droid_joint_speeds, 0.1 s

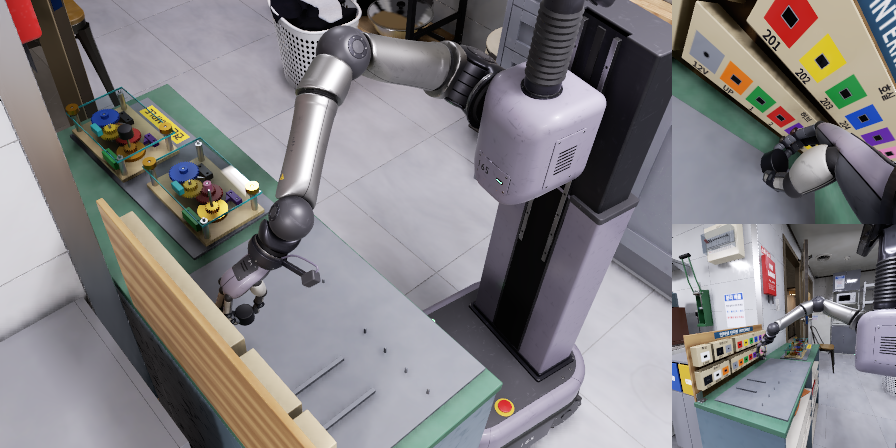R joints 120 11 42 81 -92 -45 80, 621 -22 88, 0 0 -100, 99 -13 0, 24, tips 13 22 104, 21 58 105, 5 58 105, -8 34 49. Torso joints 657. Base. Camera 845 648 1054, -35 -58 -74, -85 52 0

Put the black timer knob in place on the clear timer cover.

[0.35, 0.57, -0.23, 0.49, -0.08, 0.13, -0.19, 0.89, 0.000, 0.000, 0.000, 0.000, 0.000, 0.000, 0.000, 0.000, 0.000, 0.000, 0.000, 0.000, -0.003, 0.000, 0.000, 0.00]
